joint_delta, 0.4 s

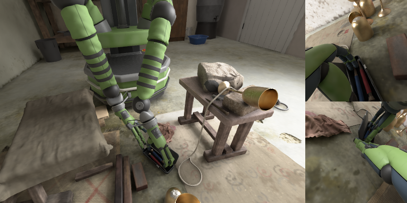R joints -5 89 -10 99 -2 -33 -23, 515 -88 21, -12 -7 -99, 89 44 -14, 31, tips 63 122 85, 27 162 112, 4 174 119. L joints -10 103 1 57 73 -41 -50, 695 17 20, 0 0 -100, -89 -45 0, 98, tips 15 16 143, 23 -97 144, 6 -98 144. Torso joints 15. Camera 1074 -86 584, -81 20 -56, 26 96 -4

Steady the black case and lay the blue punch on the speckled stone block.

R500500500500500501500499t500500500i500500500m500499501 L501497500506497505500492t500497500i500505500m500505500
